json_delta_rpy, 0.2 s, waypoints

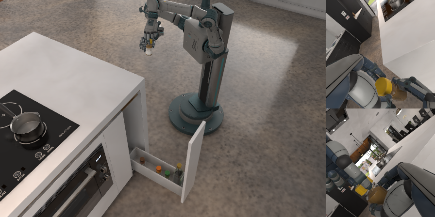R 519 72 1016, 27 96 -1, 96 -27 6, 35, tips 14 19 122, 22 69 123, 5 69 123, -12 69 120, -27 66 108. L 517 78 1060, 0 2 -100, -67 -74 -1, 36, tips 16 -20 122, 24 -70 123, 5 -71 123, -8 -29 64, -17 -31 56. Camera 1124 1374 2006, -32 -59 -74, -88 48 1

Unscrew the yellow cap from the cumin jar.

{"right": {"position": {"x": 0.0, "y": 1.4, "z": -0.2}, "rotation": {"roll": 0.0, "pitch": 0.3, "yaw": 0.0}, "grip": 0.23, "thumb": {"thumb_x": 5.4, "thumb_y": 42.0, "thumb_z": -18.0}, "index": {"index_x": -1.1, "index_y": -22.9, "index_z": -7.0}, "middle": {"middle_x": 0.6, "middle_y": -14.7, "middle_z": -5.4}, "ring": {"ring_x": 0.7, "ring_y": -8.0, "ring_z": -1.5}, "little": {"little_x": 0.1, "little_y": -1.0, "little_z": 0.0}}, "left": {"position": {"x": 0.2, "y": -0.2, "z": 1.0}, "rotation": {"roll": 0.0, "pitch": 0.0, "yaw": -23.5}, "grip": 0.56, "thumb": {"thumb_x": -1.0, "thumb_y": 9.0, "thumb_z": 0.0}, "index": {"index_x": 0.0, "index_y": -13.0, "index_z": 0.0}, "middle": {"middle_x": 0.0, "middle_y": -11.0, "middle_z": 0.0}, "ring": {"ring_x": 0.0, "ring_y": 0.0, "ring_z": 3.0}, "little": {"little_x": 0.0, "little_y": -1.0, "little_z": 4.0}}}
